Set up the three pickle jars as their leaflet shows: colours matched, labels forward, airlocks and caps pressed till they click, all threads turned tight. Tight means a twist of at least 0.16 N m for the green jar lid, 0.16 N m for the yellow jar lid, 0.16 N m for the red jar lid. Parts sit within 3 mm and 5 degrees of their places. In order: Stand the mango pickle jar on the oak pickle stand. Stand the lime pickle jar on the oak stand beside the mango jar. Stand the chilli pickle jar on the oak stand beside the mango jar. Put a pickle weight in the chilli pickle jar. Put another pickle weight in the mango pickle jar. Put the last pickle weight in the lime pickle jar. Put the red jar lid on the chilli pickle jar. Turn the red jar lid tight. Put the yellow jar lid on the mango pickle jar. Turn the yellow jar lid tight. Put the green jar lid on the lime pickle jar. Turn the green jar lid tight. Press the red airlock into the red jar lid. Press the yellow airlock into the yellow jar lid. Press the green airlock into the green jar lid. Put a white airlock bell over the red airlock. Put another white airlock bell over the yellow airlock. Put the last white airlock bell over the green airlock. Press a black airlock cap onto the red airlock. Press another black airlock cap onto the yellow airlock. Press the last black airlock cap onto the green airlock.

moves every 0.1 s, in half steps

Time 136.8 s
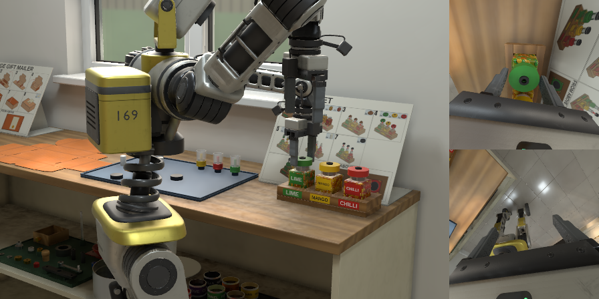C513 R538566608500600500537500407110e525503537 L553619721500600500564501577063e486557747

L502500499502394499500
L502500499500394500500
L500502500500394500500
L500500500500394500500
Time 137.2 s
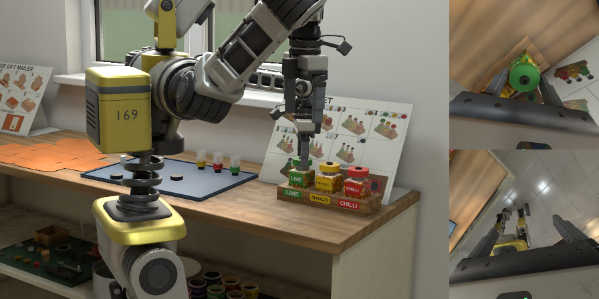C513 R538566608500600500537500407110e525503537 L553619721500600500490500599063e486557747

L500500500500394500500
L500500500500394500500
L500500500500394500500
L500500500500394500500e498496501
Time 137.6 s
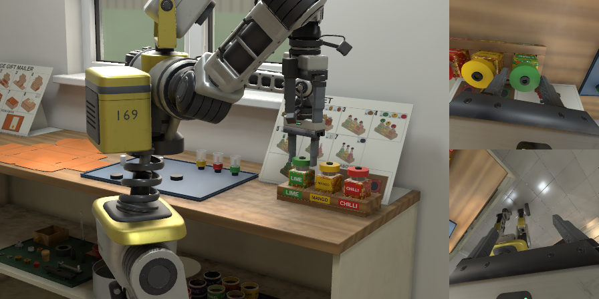C513 R538566608500600500537500407110e525503537 L553619721500600500422500562063e486558747

L500500500500394500500
L500500500500396500500
L499500498500396500500
L500500500500394500500
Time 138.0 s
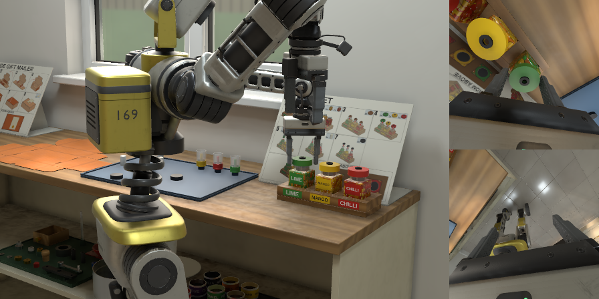C513 R538566608500600500537500407110e525503537 L553619721500600500401500488063e486558747

L500500500500394500500
L500500500500426500500
L500500500500468500500
hold
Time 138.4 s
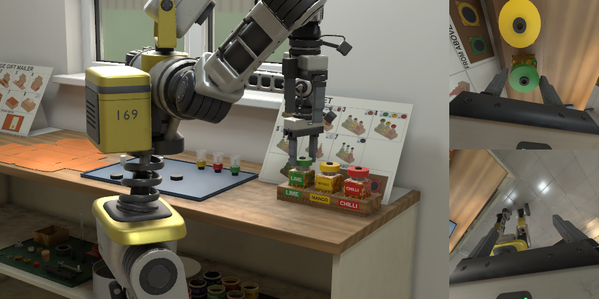C513 R538566608500600500537500407110e525503537 L553619721500600500421500439063e486559747

L500500500500500500487
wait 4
L500500500500500500493
hold
hold
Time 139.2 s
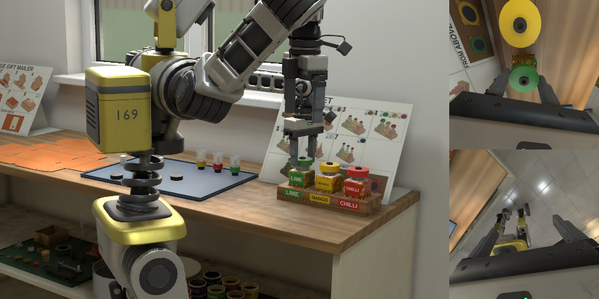C513 R538566608500600500537500407110e525503537 L553619721500600500421500439055e486559747

L500500500500508500504
L500504500500528500500
L500506500500552500500
L500508500500572500500
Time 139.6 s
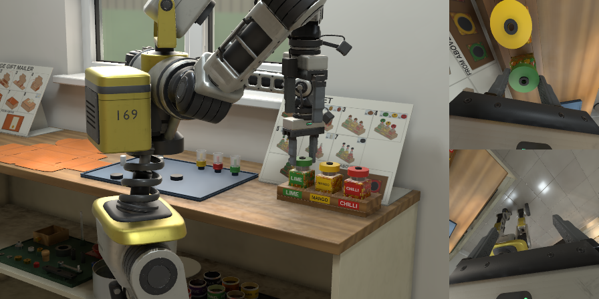C513 R538566608500600500537500407110e525503537 L553619721500600500410500456055e486559747

L500508500500582500500
L501508502500566500500
L501506502500546500500
L501506502500534500500
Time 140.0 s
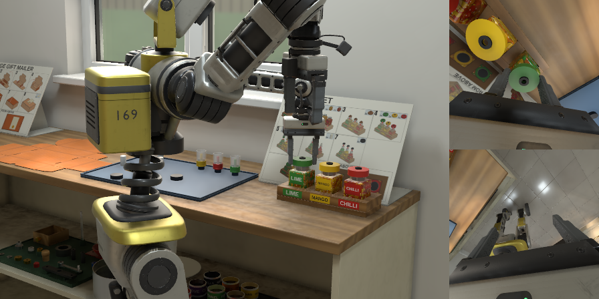C513 R538566608500600500537500407110e525503537 L553619721500600500400500503055e486559747

L501506502500532500500
L501504502500532500500
L501504502500530500500
L501506502500544500500
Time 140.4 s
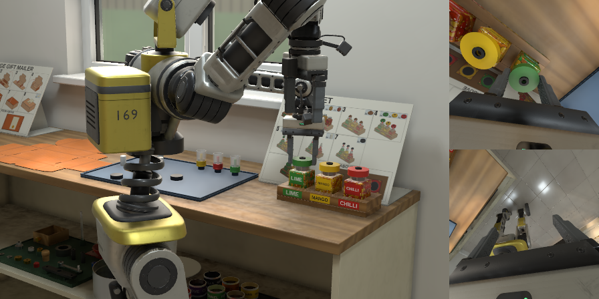C513 R538566608500600500537500407110e525503537 L553619721500600500403500526055e486559747

L501506502500570500500
L501506502500586500500
L503506501500592500500
L503504501500586500500
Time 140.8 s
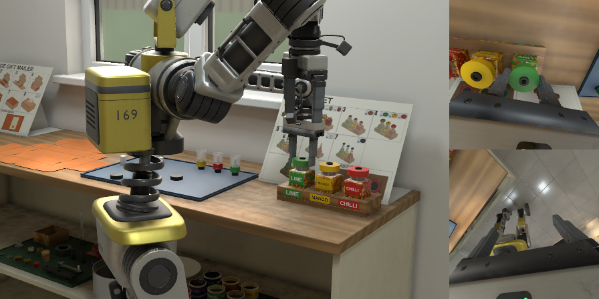C513 R538566608500600500537500407110e525503537 L553619721500600500434500575055e486559747

L503506501500564500500
L500500500500494500500
hold
L501500502
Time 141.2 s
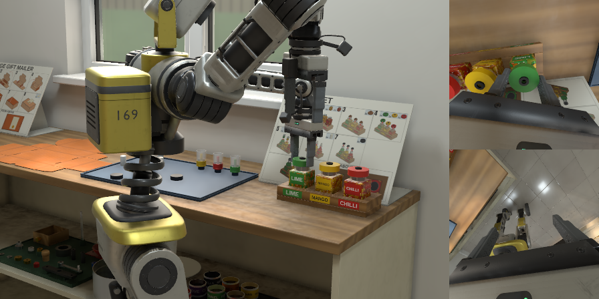C513 R539566608500600500537500407110e525503537 L553619721500600500444500583055e486559747

hold
hold
L500502500500510500500
L500502500500518500500
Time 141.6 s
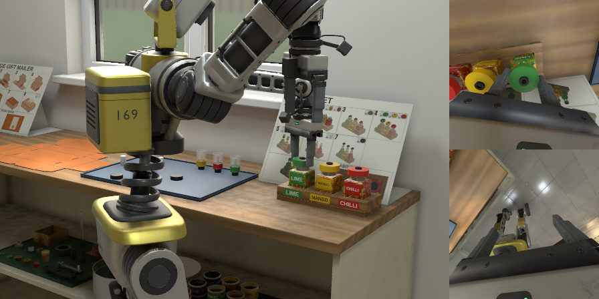C513 R538566608500600500537500407110e525503537 L553619721500600500448500585055e486559747

L500500500500522500500
L500500500500522500500
L502500499500514500500
hold
